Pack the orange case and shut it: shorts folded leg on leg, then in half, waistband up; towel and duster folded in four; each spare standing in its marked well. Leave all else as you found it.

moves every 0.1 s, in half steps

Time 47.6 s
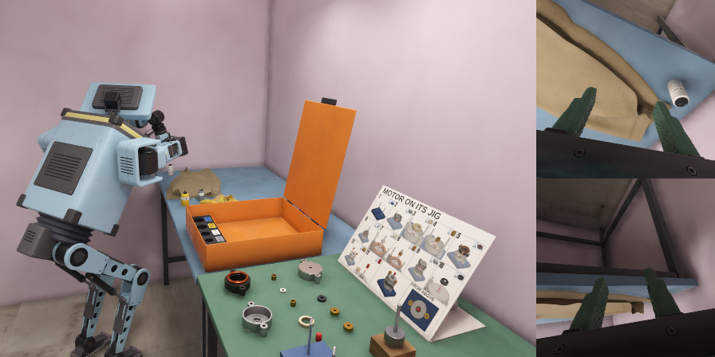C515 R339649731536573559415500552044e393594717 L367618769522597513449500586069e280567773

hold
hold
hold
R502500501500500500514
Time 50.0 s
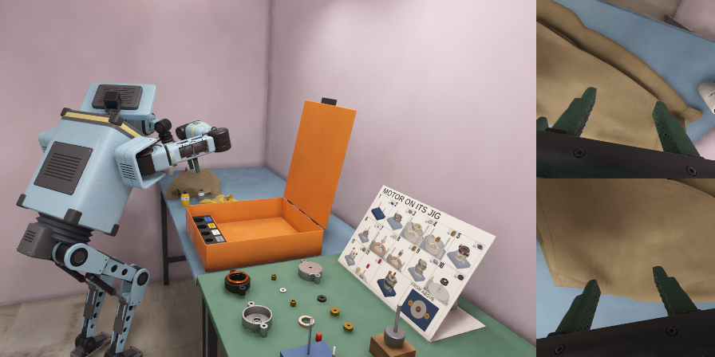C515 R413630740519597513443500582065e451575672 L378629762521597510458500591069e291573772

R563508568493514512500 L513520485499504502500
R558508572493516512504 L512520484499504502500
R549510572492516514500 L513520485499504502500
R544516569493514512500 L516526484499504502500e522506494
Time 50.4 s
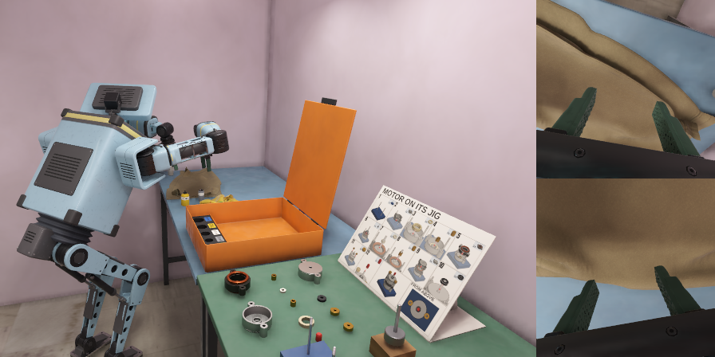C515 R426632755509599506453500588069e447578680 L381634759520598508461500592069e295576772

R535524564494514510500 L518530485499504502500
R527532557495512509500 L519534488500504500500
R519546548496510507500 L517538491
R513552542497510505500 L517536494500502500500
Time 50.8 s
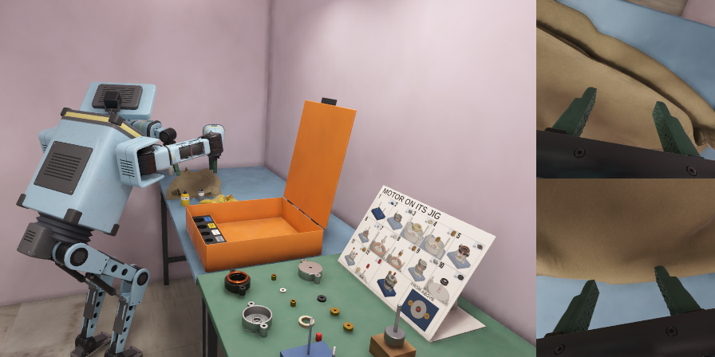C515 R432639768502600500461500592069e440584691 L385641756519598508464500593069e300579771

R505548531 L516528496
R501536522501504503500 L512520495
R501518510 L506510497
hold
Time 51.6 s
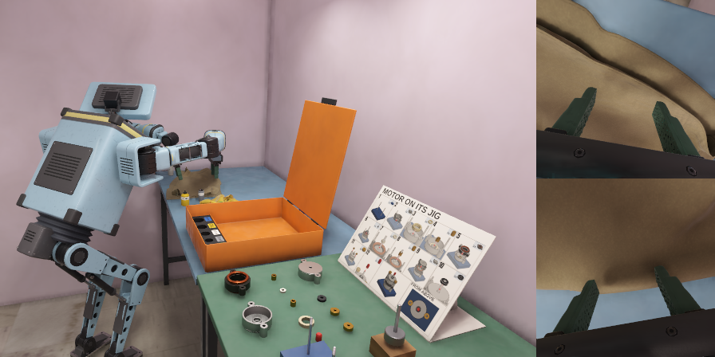C515 R433646772500600500464500593069e436589695 L387646755519598508464500593069e303582770

R496522500 L506522501
R496528500 L508528502
R497530498 L510528503
R497530498 L510528503
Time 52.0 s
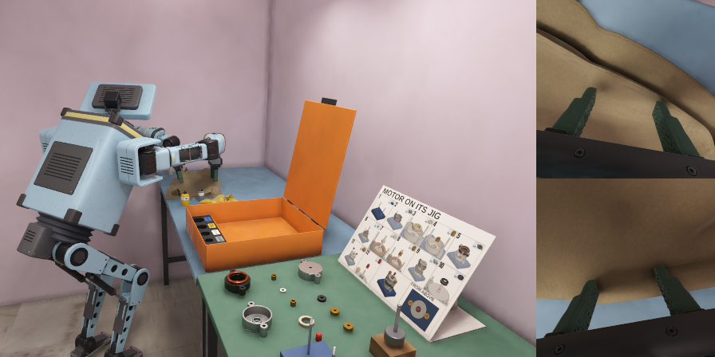C515 R432652772500600500464500593069e436592695 L389651756519598507464500593069e305585769

R498526499 L508526502
R498518499 L503520502
R500514500 L502512501
R500512500 L502510501
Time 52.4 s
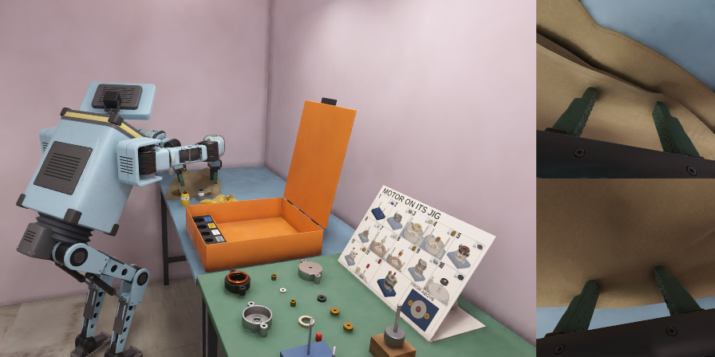C515 R432655772500600500465500594068e436593695 L390655756519598508464500593069e306588769

hold
R500510500
hold
R500508500 L501508503
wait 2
R500510500497500501495 L502508501500500500494
hold
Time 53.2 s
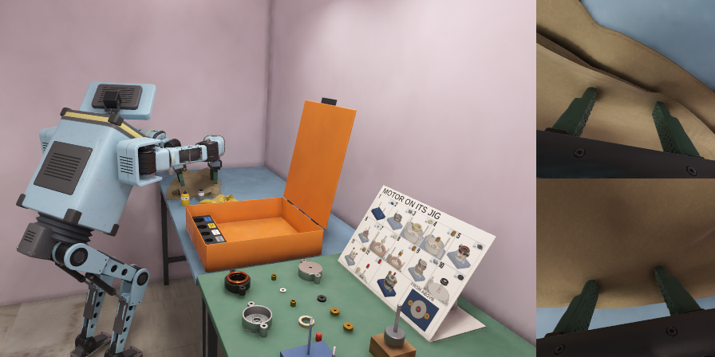C515 R432655772500600500465500594068e436593696 L390655756520598507464500593068e306588769

R500508500
hold
R501510498500500500493 L499508502500500500494
hold
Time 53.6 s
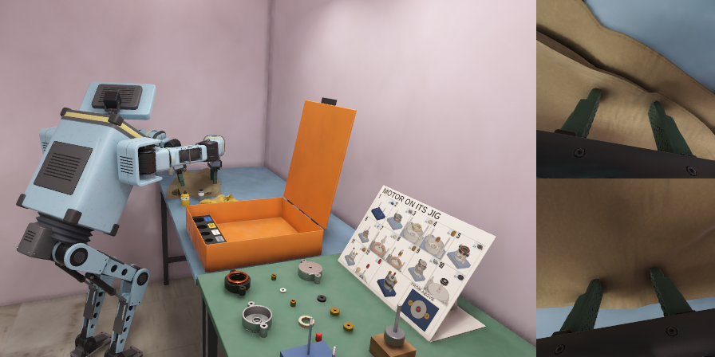C515 R432655772500600500465500594058e436593695 L390655756520598507464500593058e306588769

R501508498498500499494 L499508502500500500493
hold
R500510500499500502493 L499508502501500503494
hold
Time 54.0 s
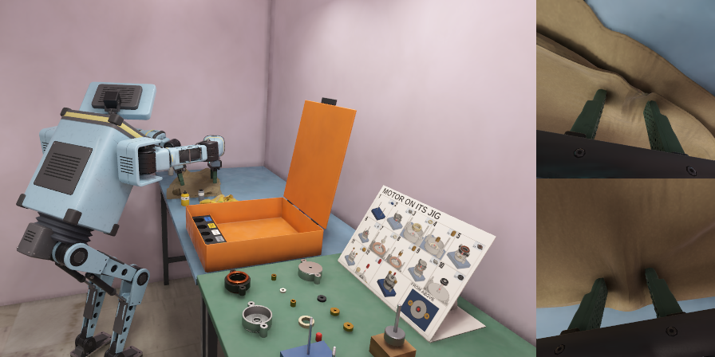C515 R432655772500600500465500594046e436593695 L390655756520598507464500593046e306588769

R503508499500500500493 L499508502500500500493
R501510498498500499500
R501510498498500499494 L499508502500500500494
hold
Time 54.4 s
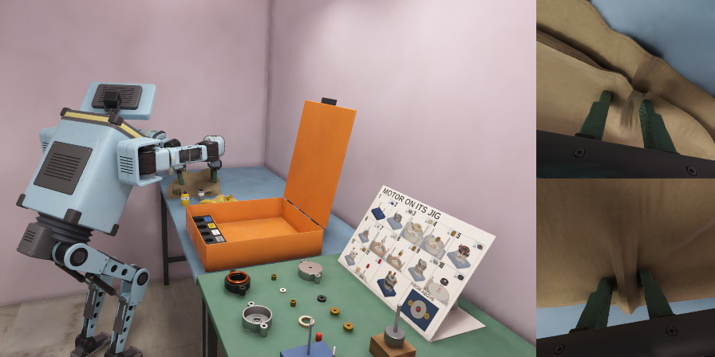C515 R432655772500600500465500594035e436593695 L390655756520598507464500593035e305588769

R502508501499500502493 L499510502499500502493
hold
R502510501500500500493 L499508502501500503493
hold
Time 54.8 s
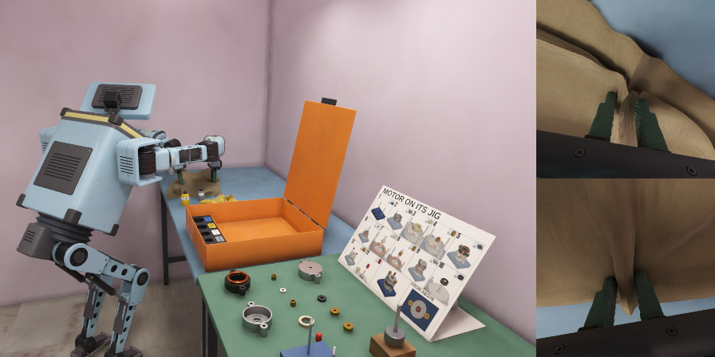C515 R432655772500600500465500594023e436593695 L390655756520598507465500593023e306588769

R501510498498500499493 L500508500500500500493
hold
R502508501499498502492 L499510502500500500492
hold
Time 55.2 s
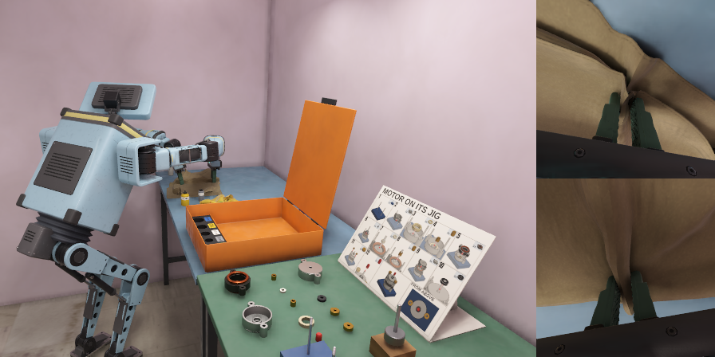C515 R432655772500600500464500593013e436593695 L390655756520598508465500594014e306588769

R502510501500500500494 L499510502499500502493
L499508502
R500510500498500499495 L502510501499500502494
R501508498499500502495 L502510501499500502494
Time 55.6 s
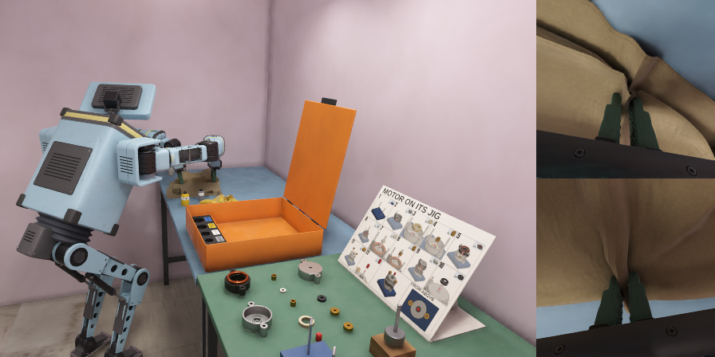C515 R432655772500600500465500593009e436593696 L390655756520598508465500594011e306588769

R503510499 L499510502500500500494
hold
R502510501498500499500 L499510502
hold
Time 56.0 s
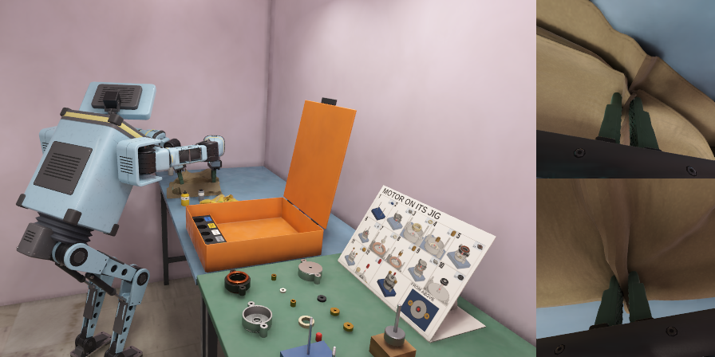C515 R432655772500600500465500594009e436593696 L390654756520598508465499594011e306588769

L500508500
hold
R503508499
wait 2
R503504499 L499504502
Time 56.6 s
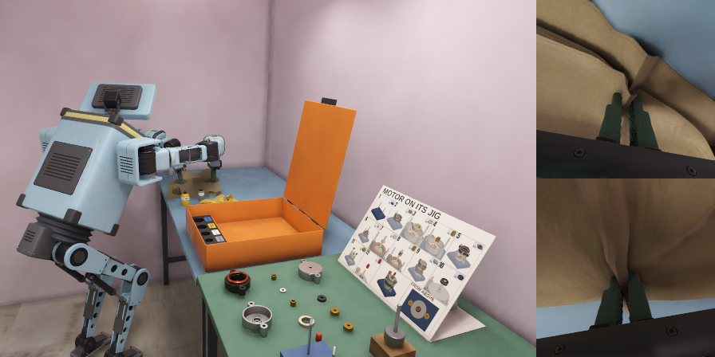C515 R432654772500600500465500594009e436593696 L390654756520598508465499594010e306588769

R503496499 L501496503497500501500
R502486501 L502486501
R502476501 L500476500499500502500
R500466500501500498500 L500466500
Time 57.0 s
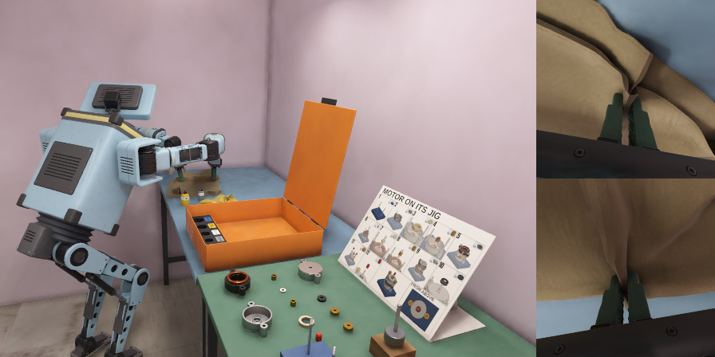C515 R432651772500600500465500594007e436592695 L390650756519598507465500594008e305586769

R500458500 L500460500499500502500
R502456501 L500458500
R502458501 L500458500499500502500
R500458500501498498500 L500458500
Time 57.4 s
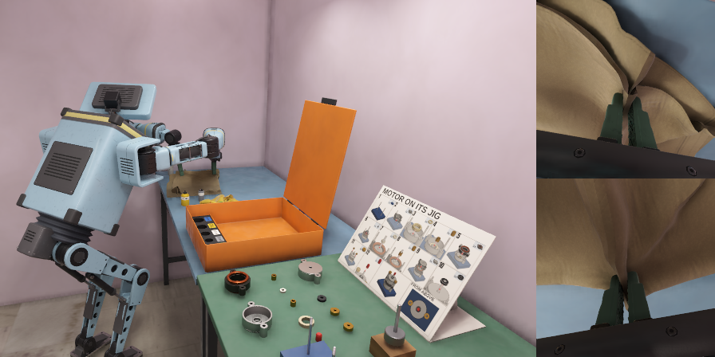C515 R432641772501600500465500594007e436588695 L390641756518598506465501594008e305582769

R501456498 L499458497499500502500
R501458498e500488500 L498458499e503472495
R500458500e496472500 L500458500499500502500
R500460500501500498500e496468500 L500458500
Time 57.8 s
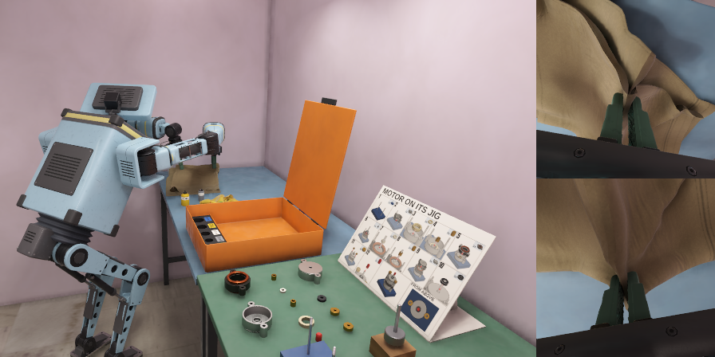C515 R432632772502600501464500593007e436583695 L390632756517598506465501594008e305577768

R501456503e494474503 L500458500499500502500
R500464500 L500464500
R500468500 L500468500501498503500
R502476501 L500476500
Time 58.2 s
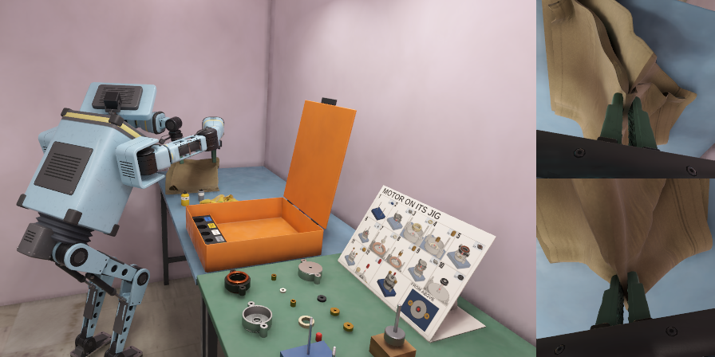C515 R432625772502600501464500593007e435579695 L390625756516599506464500593008e306573767

R500484500 L500482500
R500492500
hold
hold
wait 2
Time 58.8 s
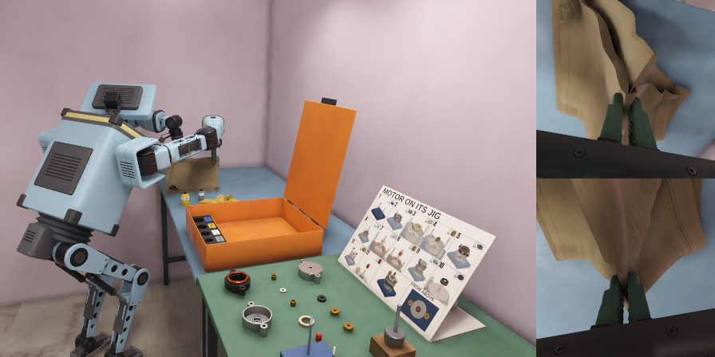C515 R432623772502600501464500593007e434578695 L390623756516599506464500593008e306572766

R500500500501500498500
R500494500 L498494499
R501482498e496484500 L498484499e501486498
R500468500e494470499 L500470500e499472495
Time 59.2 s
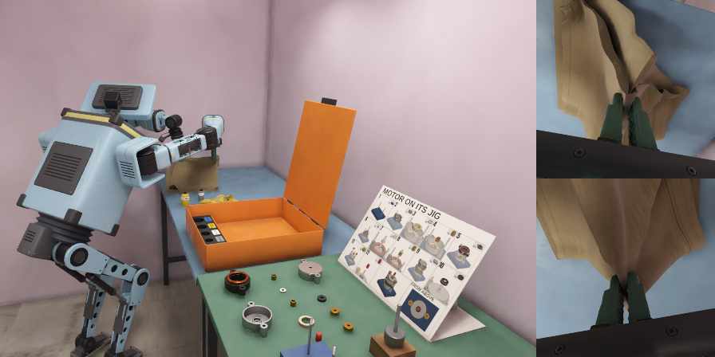C515 R432622772503600501464500593007e434577695 L390622756516599506464500593008e306571766

R500458500e491460500 L500458500e500462493
R500452500e488456500 L498450499e498456492
R500446500e488454500 L500446500e498454492
R500448500e491456500 L500450500e498454492
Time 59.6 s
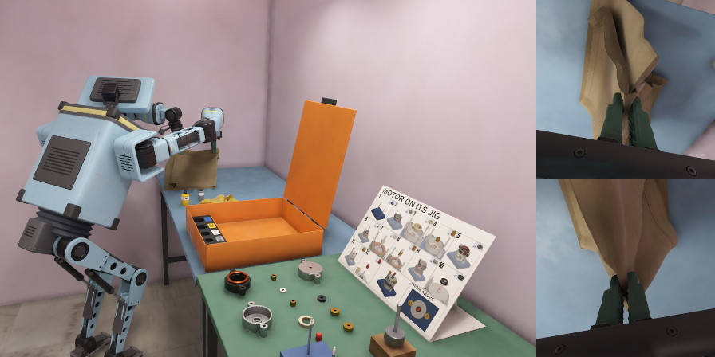C515 R432611772503600502464500593007e432567695 L390611756516599506464500593008e306562764

R500454500501500498500e491456500 L500454500e498454492
R500458500e492456498 L500458500e497456494
R500454500e489454499 L500454500e498454492
R500452500e487452499 L500452500501500498500e498452492
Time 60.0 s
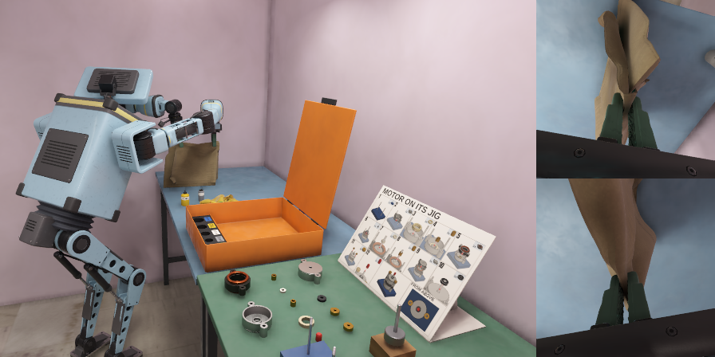C515 R432601772504600502464499593007e430557695 L390601756516599506464500593008e306552762

R500452500e487452499 L498452499e496452491
R500458500e487458499 L498458499e498456492
R500456500e487458499 L500456500e499454490
R500456500e483456497 L500456500e500452488
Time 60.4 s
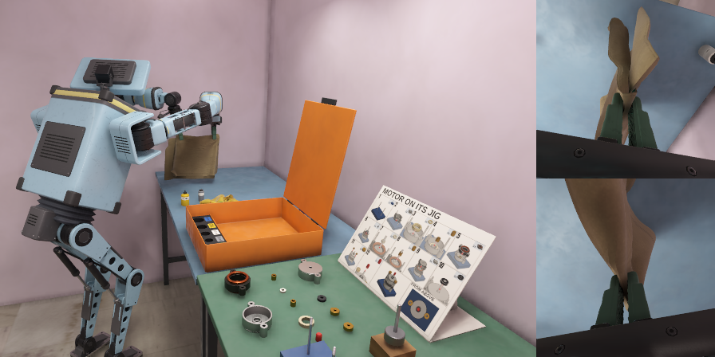C515 R432591772504600502464499593007e426548695 L390591756517598506464500593008e305541760

R500458500e479458500 L498458499e500454488
R500462500e478462501 L498462499e499460486
R500468500e476464502 L500468500e499460486
R500478500e471466502 L500476500e500462484
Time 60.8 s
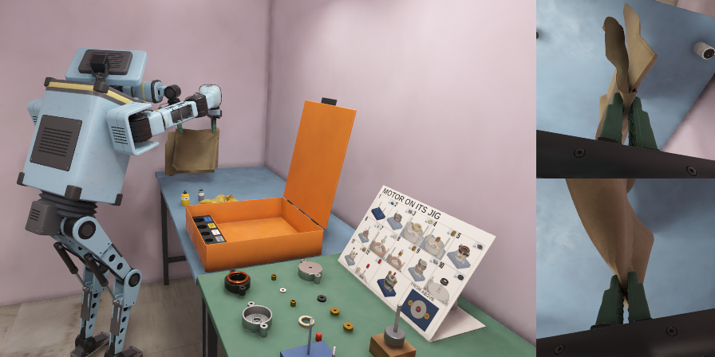C515 R432583772504600502464499593007e422539695 L390583756517598506464500593008e305532757

Re474480506 L500490500499500502500e502476488
R502506501499500502500e485496505 L500502500e503494495
L500510500499500502500e503504499
R501492503501500498500 Le498496499
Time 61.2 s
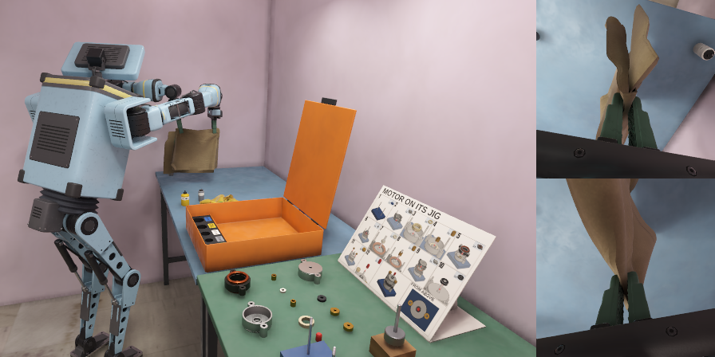C515 R432583772502600501464500593007e418537696 L390583756516599506464500593008e305530756

L498494499
hold
hold
hold
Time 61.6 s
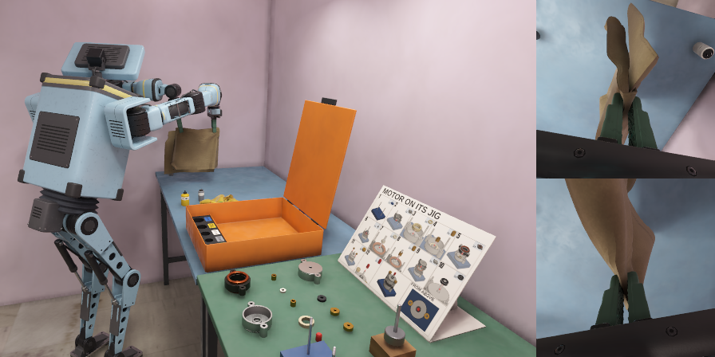C515 R432583772503600501464500593007e418537696 L390582756516599506464500593008e305530756

hold
hold
hold
hold
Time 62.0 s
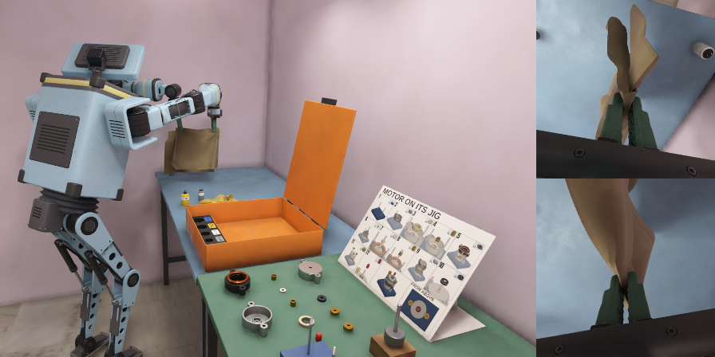C515 R432583772503600501464500593007e418537696 L390582756516599506464500593008e305530756

hold
hold
hold
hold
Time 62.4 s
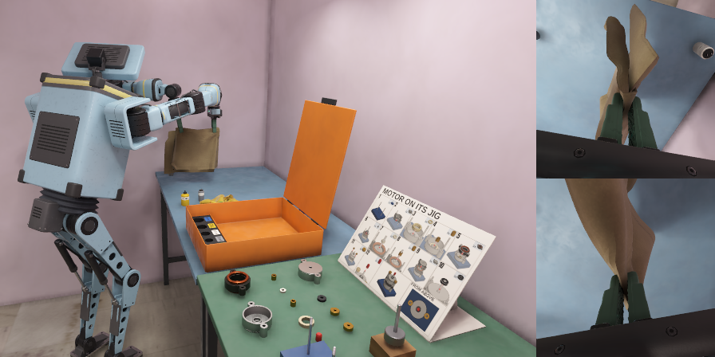C515 R432583772503600501464500593007e418537696 L390582756516599506464500593008e305530756

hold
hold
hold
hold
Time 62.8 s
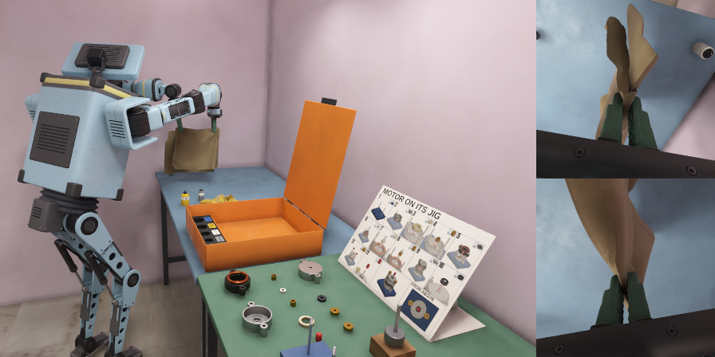C515 R432583772503600501464500593007e418537696 L390582756516599506464500593008e305530756

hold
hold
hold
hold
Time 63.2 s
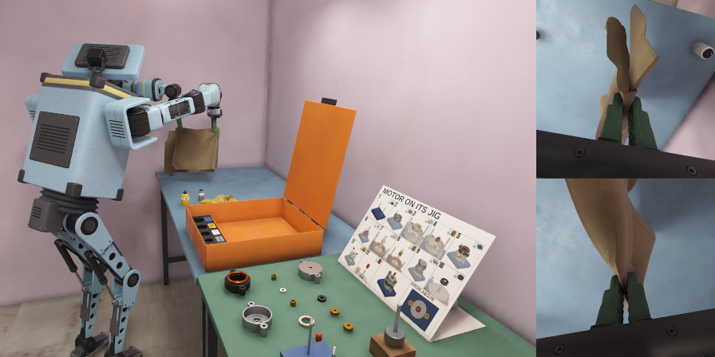C515 R432583772503600501464500593007e418537696 L390582756516599506464500593008e305530756

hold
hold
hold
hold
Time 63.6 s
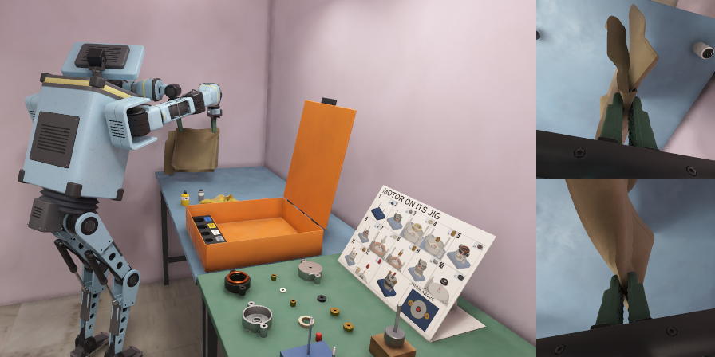C515 R432583772503600501464500593007e418537696 L390582756516599506464500593008e305530756

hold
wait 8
R497494498500504500500 L494496503500504500500
R493490496502508501500 L489490507502506501500
R488484493504512500500 L482484511502510504500
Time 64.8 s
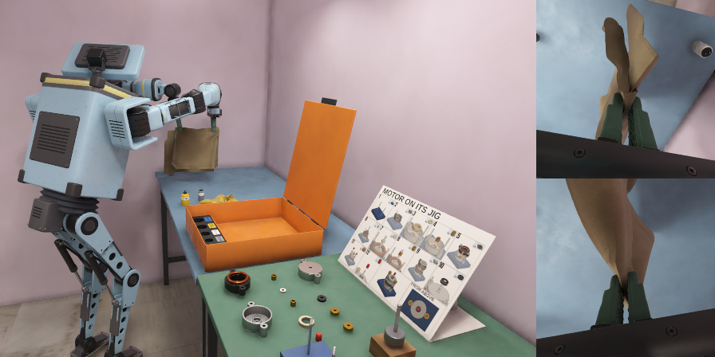C515 R431582772503600501467500594007e419536695 L389582757516599506466500594008e304529757

R484482491504514500500 L477482512502514504500
R482478487504518500500 L470480515504518505500
R477476487504522500500 L469478519505520503500
R476476486506522501500 L469476519505522503500
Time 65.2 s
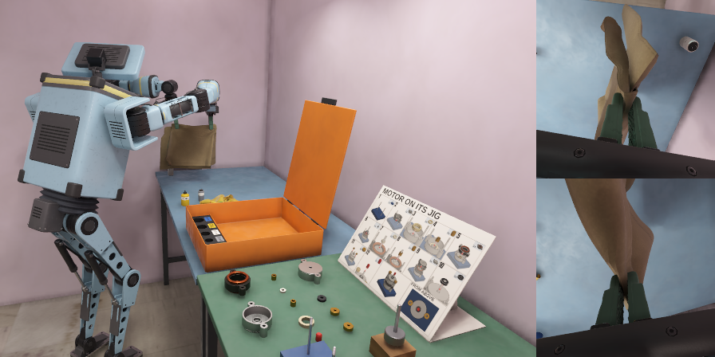C515 R427577770503600505479496598007e425533691 L384577760514599507479496598008e299527758

R474478485506522501500 L468478521504522505500
R474478485506522501500 L468478521506522506500
R473480487505522499500 L470480520506522506500e475484504
R471482486505522499500 L469482522504522505500
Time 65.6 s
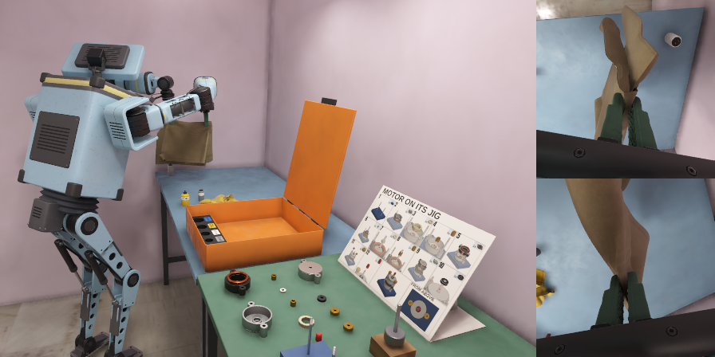C515 R422573766504600508496492600007e429530686 L377573765513599509496492600008e293525760

R470482488504522500500 L469484522504520505500
R470486488504522500500 L472486521505520503500
R468486487505522499500 L473484519508522502500
R469486485505524499500 L472486521507522504500
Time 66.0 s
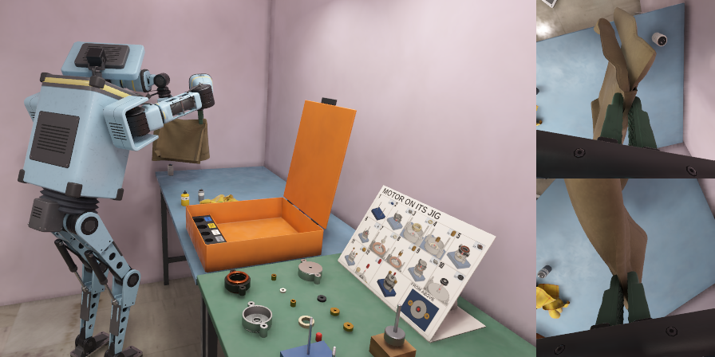C515 R415570763506599511512488599007e431528683 L371570769512599511512488599008e288524762

R469486485505524499500 L475486520505522503500
R468490487505522499500e501482489 L475490520505522503500
R466492487505522499500 L475492520506522501500
R466492487505522499500 L475492520506522501500
